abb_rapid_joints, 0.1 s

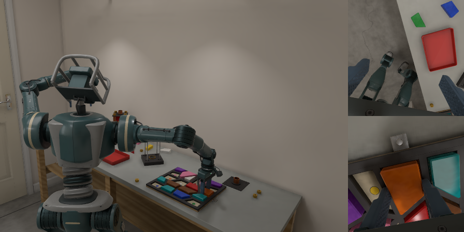R joints 71 131 -107 104 -83 57 99, 73 -619 25, 0 1 -100, -76 65 1, 49. L joints 124 29 -97 78 -62 105 -108, 477 149 374, 0 0 -100, 35 -94 0, 110. Torso joints 373. Base. Camera -1160 -389 764, 96 -4 -26, -3 -100 4
T_ROB_R: MoveAbsJ [71.2,131.3,-107.2,103.9,-83.5,57.2,98.8], vmax, fine, tool0;
T_ROB_R: g_MoveTo 49.0;
T_ROB_L: MoveAbsJ [124.0,29.0,-97.1,78.3,-62.2,105.1,-108.1], vmax, fine, tool0;
T_ROB_L: g_MoveTo 110.0;
Set_torso [372.9];
Set_base [0.0,0.0,0.0];

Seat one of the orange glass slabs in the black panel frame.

T_ROB_R: MoveAbsJ [71.2,131.2,-107.4,103.8,-83.5,57.0,98.8], vmax, fine, tool0;
T_ROB_R: g_MoveTo 64.0;
Set_base [-0.1,-0.2,0.0];
